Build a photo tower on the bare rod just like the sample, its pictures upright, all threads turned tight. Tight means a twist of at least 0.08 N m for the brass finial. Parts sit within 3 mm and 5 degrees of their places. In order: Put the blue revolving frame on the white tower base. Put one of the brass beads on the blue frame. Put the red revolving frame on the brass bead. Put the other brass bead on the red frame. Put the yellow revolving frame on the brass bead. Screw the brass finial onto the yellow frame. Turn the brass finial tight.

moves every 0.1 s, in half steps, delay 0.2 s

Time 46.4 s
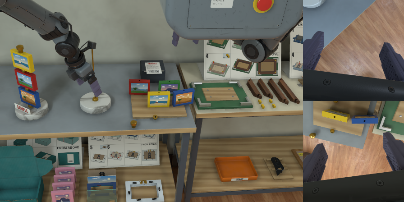C535 R541662585487599504588510546094e594628515 L449683527525594524569500428094e402568461

hold
B500499502
B501498508
B502496515
B504493523
B505490531
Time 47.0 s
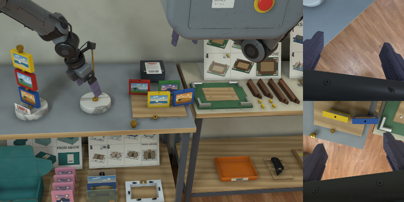C535 R540662585487599504587510548094e594628516 L449683526524594525571500429094e403568460

B506488538
B507487545
B508485551
B508483557
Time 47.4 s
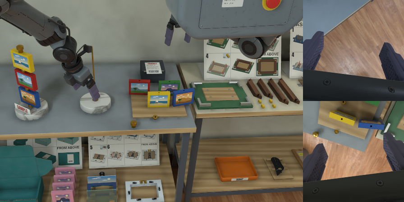C535 R533662586487599503583510555094e593628522 L447683519522594527576500435094e407568449

B509482562
B511481567
B512479571
B512478575
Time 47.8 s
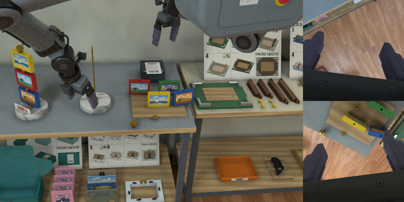C535 R519662586486599501572510568094e589628534 L446683506517594530586500449094e419568430

B512477578
B513477580
B513477581
B513476582
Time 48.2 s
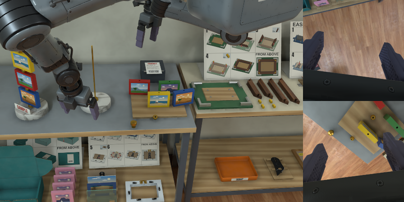C535 R498662582487599497552510585094e581628548 L448683486509594533596500473094e438568408

B513476582
B513476582
B513477580
B513478578
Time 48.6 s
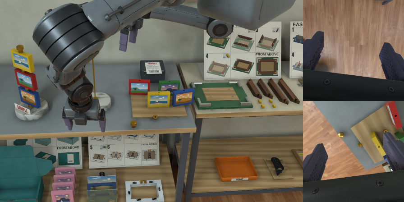C535 R479662573488599494530509595094e568628560 L455683467500594535600500498094e465568390

B512478574
B511479571
B511480567
B510482562
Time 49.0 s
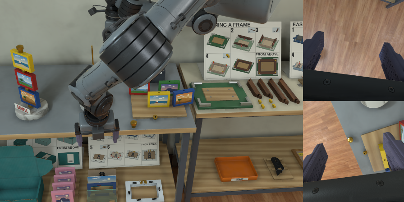C535 R464662561490599491506510599094e553628569 L466683452492594534598500522094e494568379

B509484557
B508485551
B507487544
B505489537
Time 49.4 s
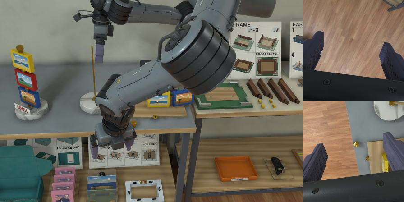C535 R455662549492599489488510599094e540628574 L476683442486594532592500540094e519568375

B504491530
B503493523
B502495516
B501498508
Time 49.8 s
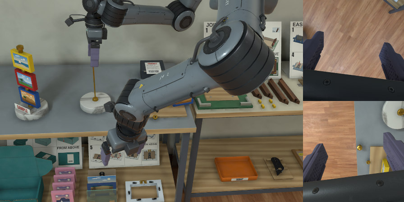C535 R451662541493599489477510597094e532628575 L484683437483594530587500549094e534568376

hold
hold
hold
R502500502500498500462
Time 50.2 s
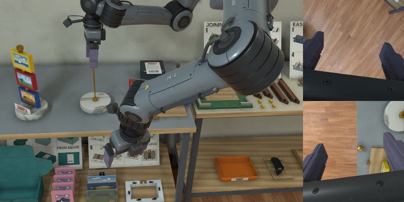C535 R450662539493599488475510596094e530628575 L485683436482594529586500551094e538568376

R506504503502488502500
R513508507505476506500
R525514511505456509500
R536518518508438513500
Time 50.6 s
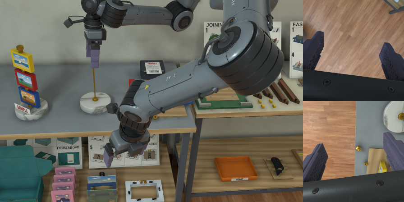C535 R451662540492599489469508595092e531628576 L485683437482594529586500551094e538568376

R545524523512422517500
R549526523512410519500
R553528524512406521500
R553528524514406520500
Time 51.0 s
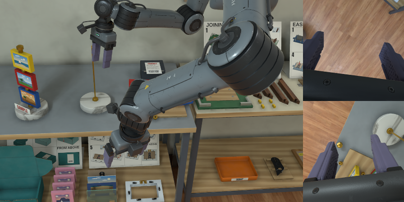C535 R459666544487599491426496567056e542633579 L485683437482594530586500551094e538568376

R553528524516404520500
R551526522516404520500
R553526522518406518500
R553528524522408520500
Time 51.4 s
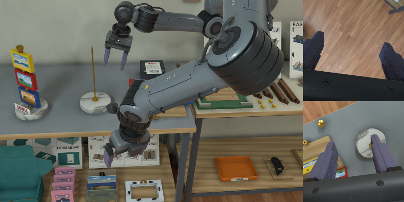C535 R471672550479597489402478499056e563637580 L485683437482594530586500551094e538568376

R553528526525408521500
R553528526527408521500
R553526524529408523500
R553526524529410523500e576478530
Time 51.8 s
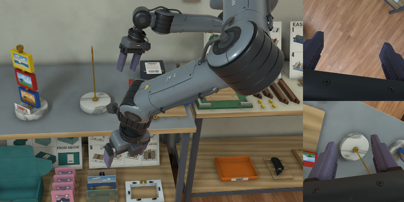C535 R482678555472595488432471433056e584635578 L485683437482594530586500551094e538568376

R553526524529410523500
R551526524529410523500
R553528524531412523500
R553528524535412522500
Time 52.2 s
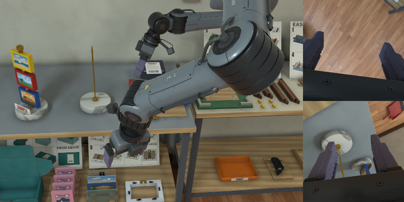C535 R494684560464592486497484401056e600631584 L485683437482594529586500551094e538568376

R553526524539414522500
R553526524541414523500
R553528524541414525500e496440603
R553528524541416525500
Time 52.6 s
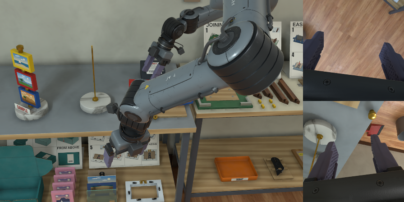C535 R506690566458590486560516422056e605621614 L485683437482594530586500551094e538568376

R553526522543416525500
R553526524543416525500
R555526526545416525500
R555526524547418525500
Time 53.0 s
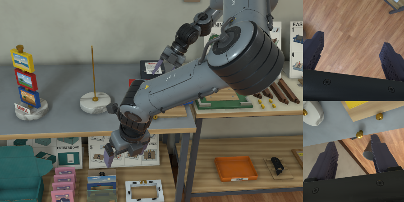C535 R516695570451586484586544473056e604609633 L485683437482594529586500551094e538568376

R553526524551420524500
R551526524553422526500
R553526524556422528500
R553526524556424528500
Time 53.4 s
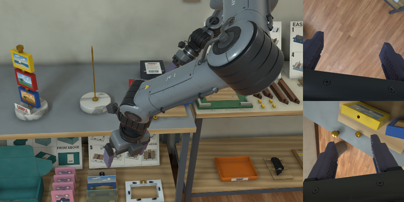C535 R529702577445582482565555552056e603601641 L485683437482594529586500551094e538568376

R553526524556424528500
R553526522556424528500
R546524519549432525500
R540520516541444522500
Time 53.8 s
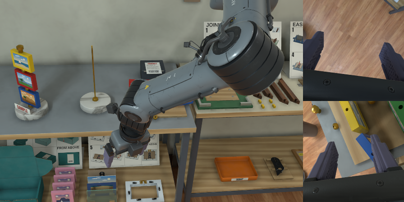C535 R541707582439577481510531594056e603599642 L485683437482594529586500551094e538568376

R528514513530458515500
R519508508519474508500
R508504503511488505500
hold
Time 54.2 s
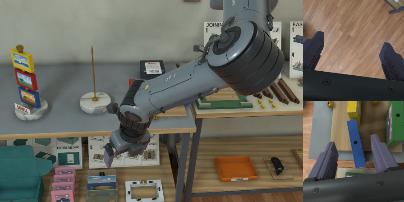C535 R549711585436573478470503595056e603599643 L485683437482594529586500551094e538568376

hold
hold
R498508500498500500488
R498518500
